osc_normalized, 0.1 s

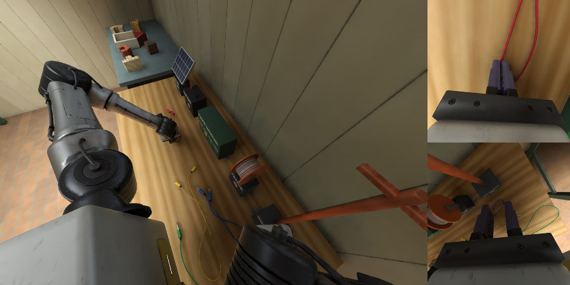R 296 -30 337, 43 -21 -88, -44 -90 0, 23. L 191 572 28, 4 39 -92, 100 -10 0, 2. Base. Head 63 57. Camera 192 62 680, 25 48 -84, 89 -45 0

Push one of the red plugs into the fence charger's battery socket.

[0.000, 0.000, 0.000, 0.000, 0.000, 0.000, 0.51, 0.001, -0.024, -0.008, 0.000, 0.000, 0.000, 0.99, 0.000, 0.000, 0.000, 0.000, 0.000]
